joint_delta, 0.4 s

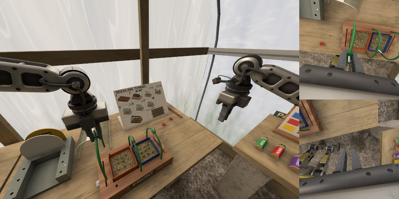R joints 75 71 -55 105 -89 111 12, 399 -370 290, 0 0 -100, 35 -94 0, 14. L joints 126 34 -121 109 -65 73 79, 404 132 268, 0 0 -100, 26 -97 0, 15. Torso joints 472. Base. Head -10 29. Camera 130 -15 557, 86 -14 -49, -17 -99 0

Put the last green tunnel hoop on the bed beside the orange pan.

R499501500500500499500500 L453461477512459434599485
